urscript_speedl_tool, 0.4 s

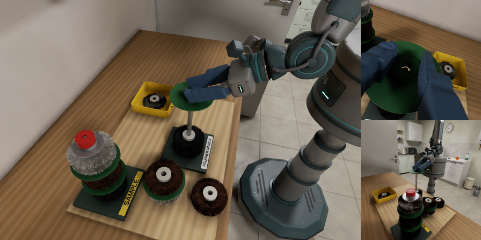R 34 323 414, -85 48 23, 26 -2 97, 33. Camera 1443, 1 74 67, 100 -1 0

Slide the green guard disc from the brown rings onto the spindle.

speedl(in_tool([-0.110, -0.003, 0.060, -0.01, 0.02, 0.01]), a=5)
rq_move(177)
